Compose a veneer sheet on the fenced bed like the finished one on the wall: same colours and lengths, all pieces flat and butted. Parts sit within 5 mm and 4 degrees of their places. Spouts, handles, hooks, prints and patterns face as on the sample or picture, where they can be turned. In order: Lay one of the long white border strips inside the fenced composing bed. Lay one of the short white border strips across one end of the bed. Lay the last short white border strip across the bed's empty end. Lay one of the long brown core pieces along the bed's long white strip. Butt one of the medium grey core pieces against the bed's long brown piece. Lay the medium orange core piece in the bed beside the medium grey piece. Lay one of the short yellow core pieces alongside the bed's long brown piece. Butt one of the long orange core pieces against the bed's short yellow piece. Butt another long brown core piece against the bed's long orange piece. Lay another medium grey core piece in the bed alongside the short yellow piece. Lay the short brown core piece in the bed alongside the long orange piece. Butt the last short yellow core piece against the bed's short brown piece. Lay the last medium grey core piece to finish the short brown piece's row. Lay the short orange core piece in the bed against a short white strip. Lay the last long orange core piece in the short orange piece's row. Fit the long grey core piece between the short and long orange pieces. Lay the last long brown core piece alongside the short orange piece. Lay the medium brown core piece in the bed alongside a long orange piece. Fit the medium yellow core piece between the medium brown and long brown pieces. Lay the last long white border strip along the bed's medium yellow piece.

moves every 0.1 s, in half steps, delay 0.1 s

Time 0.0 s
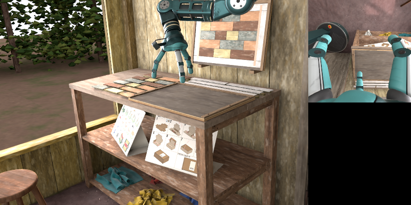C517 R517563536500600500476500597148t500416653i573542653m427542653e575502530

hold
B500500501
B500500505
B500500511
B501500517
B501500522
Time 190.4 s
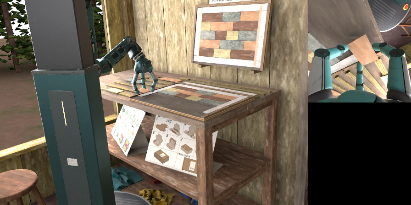C517 R482602637500600501406499534066t500460652i538522653m466519652e423563596

R585500429
R583500431500498496500
R583498431
R585498431
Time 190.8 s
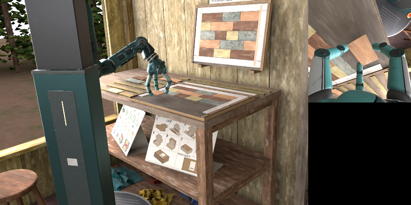C517 R500601623501600502406500533066t500460652i538522653m466519652e425563598

R585498431502498496500
R585498431
R583498429
R583498429
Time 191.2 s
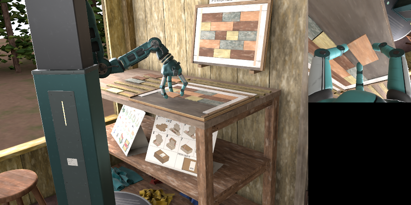C517 R518601608503600503405501532066t500460652i538522653m466519652e435562600

R583498431500498498500
R583498431502498496500
R581500431
R575506436
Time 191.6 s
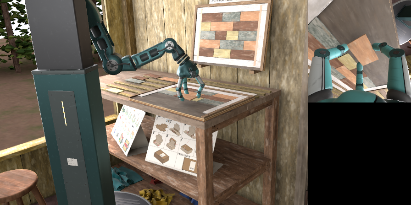C517 R535601593503600504405502531066t500460652i538522653m466519652e450559598

R566512444
R549520458
R532522473
R517520487
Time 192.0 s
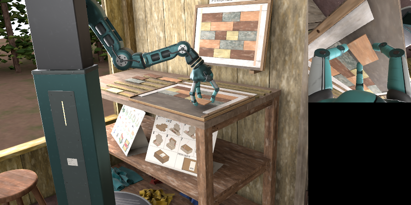C517 R548604582504600504405502531066t500460652i538522653m466519652e463554593

R506514496
R500510500
hold
hold
